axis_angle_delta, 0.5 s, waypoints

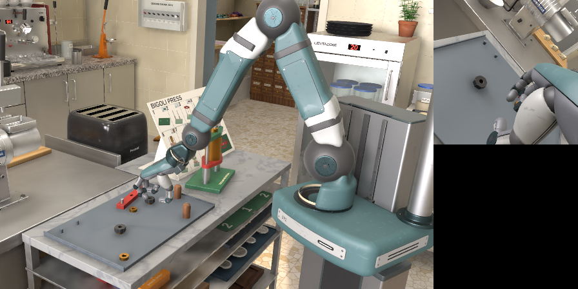R 329 -357 102, 0 0 -100, 58 -82 0, 19, tips 17 23 106, 17 71 108, 6 43 74. Base. Camera 839 653 670, -54 -77 -33, -83 56 6

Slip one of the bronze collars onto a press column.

position: 12.2 8.2 -6.6; rotation: 0.00 -0.02 1.00 17.5; gripper: 1.9; thumb: 0.0 0.0 0.0; index: 0.0 0.0 0.0; middle: 0.0 0.0 -0.1
base: 0.0 0.0 0.0
